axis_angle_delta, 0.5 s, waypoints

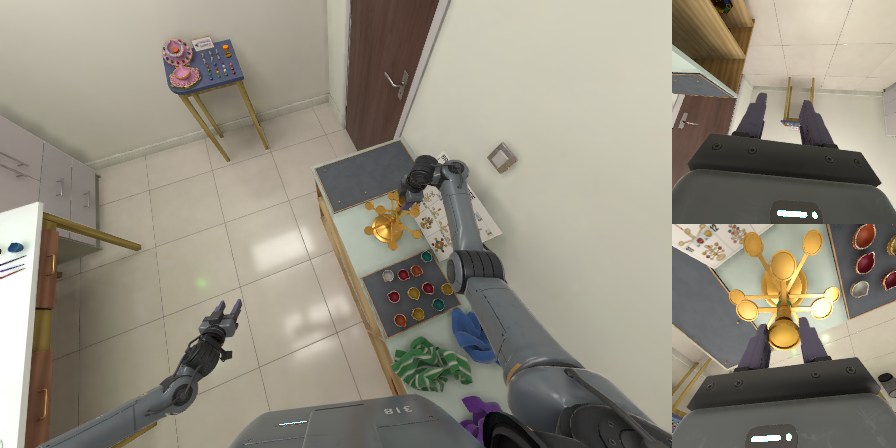R 582 -307 302, 0 0 -100, -100 2 0, 41. L 273 361 240, 67 0 -74, 0 100 0, 47. Base. Head -6 69. Camera 216 -6 1078, 36 -4 -93, -10 -99 0

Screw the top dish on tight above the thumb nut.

right position: 0.0 0.0 -0.1; rotation: 0.00 0.00 -1.00 28.5; gripper: 3.1
left position: 0.0 0.0 0.0
base: 0.0 0.0 0.0
head: 0.2 0.0
